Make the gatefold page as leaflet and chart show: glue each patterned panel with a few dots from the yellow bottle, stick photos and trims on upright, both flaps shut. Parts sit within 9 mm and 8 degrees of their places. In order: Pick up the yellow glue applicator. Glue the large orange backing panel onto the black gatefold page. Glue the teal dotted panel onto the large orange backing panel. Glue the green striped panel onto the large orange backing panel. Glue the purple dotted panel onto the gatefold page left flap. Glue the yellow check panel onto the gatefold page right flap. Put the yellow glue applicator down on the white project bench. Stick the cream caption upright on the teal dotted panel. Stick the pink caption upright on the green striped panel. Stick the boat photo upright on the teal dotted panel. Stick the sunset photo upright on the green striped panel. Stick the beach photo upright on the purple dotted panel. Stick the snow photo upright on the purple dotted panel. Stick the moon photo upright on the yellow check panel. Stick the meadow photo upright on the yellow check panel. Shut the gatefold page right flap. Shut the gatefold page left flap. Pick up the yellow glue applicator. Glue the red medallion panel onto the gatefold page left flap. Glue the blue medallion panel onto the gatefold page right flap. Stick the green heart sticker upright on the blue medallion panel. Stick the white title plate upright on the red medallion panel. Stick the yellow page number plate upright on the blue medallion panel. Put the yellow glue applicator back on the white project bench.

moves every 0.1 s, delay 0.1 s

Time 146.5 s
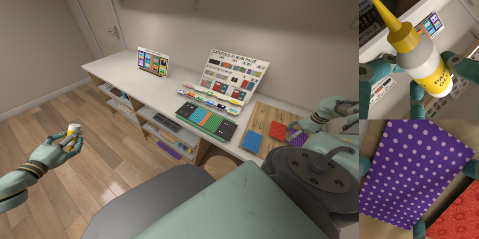C549 R669647344500600500417500556111t500433647i554531647m447531647e629554296 L393604318506530595404475514034t500535647i518491644m485488644e362573198 E471549

Rt500502500m502499500
Rt500502500i497498500m503498500
R499497499
R499492499t500503500
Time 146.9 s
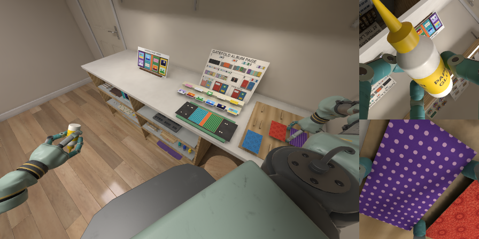C549 R669647344500600500417500556108t500434647i552531647m449530647e629554296 L393604318506530595404475514034t500535647i518491644m485488644e362573198 E471549

R500485498
R500475498
R500467498
R499463499
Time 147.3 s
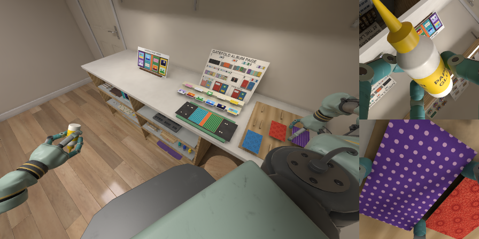C549 R669638344500600500417500556107t500434647i551531647m449530647e631552291 L393604318506529595404475513034t500535647i518491644m485488644e362573198 E471549

R500465499
R500476499
hold
hold
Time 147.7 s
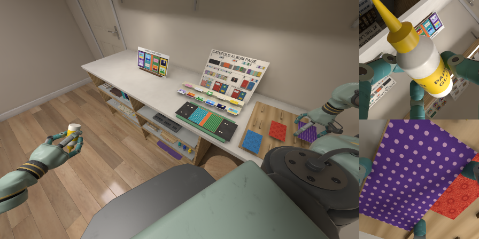C549 R669631344501600500417500556107t500434647i551531647m449530647e633549288 L393604318506529595404475513034t500535647i518491644m485488644e362573198 E471549

hold
hold
hold
R499498498 Li497510497
hold
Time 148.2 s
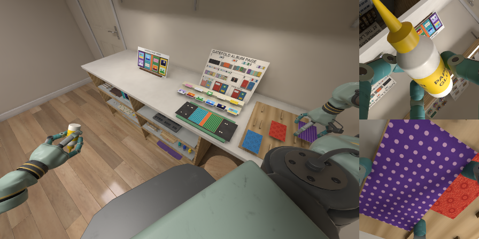C549 R669631344500600500417500556107t500434647i551531647m449530647e633549288 L393604318506529595404475514034t500535647i518491645m485488644e362573198 E471549

hold
hold
R490489503
R478479507
R459475515
